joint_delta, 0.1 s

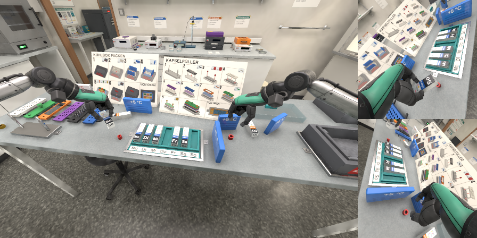R joints 69 62 -58 104 88 -65 -12, 516 -205 1003, -1 1 -100, 67 75 0, 17, tips 15 24 124, 15 70 126, 6 43 74, -10 40 66, -21 39 59. L joints 83 74 -77 93 106 -59 -33, 524 335 998, 0 -1 -100, -70 71 0, 10, tips 15 -29 124, 15 -64 125, 7 -44 65, -10 -41 58, -21 -40 53. Torso joints 280. Base. Head 3 36. Camera 126 5 1343, 75 4 -66, 5 -100 0

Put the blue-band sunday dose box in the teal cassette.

R500500500500500500500499t500500500i500499500m500500500r500500500l500500500 L525454479525503488500490t501486496i502513496m500499498r499499499l500500499 B500500500
